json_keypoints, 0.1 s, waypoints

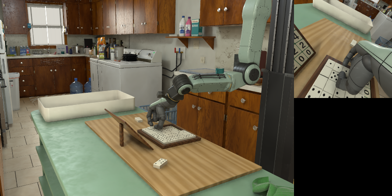R 540 -31 32, 21 6 -98, 28 -96 0, 11, tips 22 35 129, 24 75 131, 8 54 76, -14 51 67. Camera 816 1125 446, -20 -95 -22, -98 21 0
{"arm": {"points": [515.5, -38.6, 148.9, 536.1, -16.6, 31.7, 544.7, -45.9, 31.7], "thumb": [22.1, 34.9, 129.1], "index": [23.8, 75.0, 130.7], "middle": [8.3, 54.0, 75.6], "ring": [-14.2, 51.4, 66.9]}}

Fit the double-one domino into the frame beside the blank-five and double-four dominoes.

{"arm": {"points": [515.9, -38.6, 151.0, 536.3, -17.2, 33.8, 544.5, -45.3, 33.7], "middle": [8.4, 52.7, 76.6], "ring": [-14.2, 51.4, 66.8]}}
